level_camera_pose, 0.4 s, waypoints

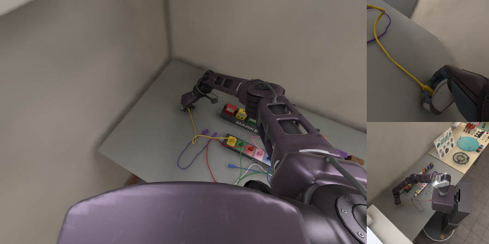R 22 634 389, -3 100 -1, -95 -3 -30, 0, tips 15 29 90, 16 46 91, 5 36 59, -8 34 53, -17 33 47. Base. Head 0 63. Camera 1431, 0 89 45, 100 0 0
R505659347497600499405497470000t500500500i500500500m500500500r500500500l500500500 B500500500 E500500

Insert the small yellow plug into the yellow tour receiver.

R505652347t501506497i501495497m500500496r500500498l500500497 E501500
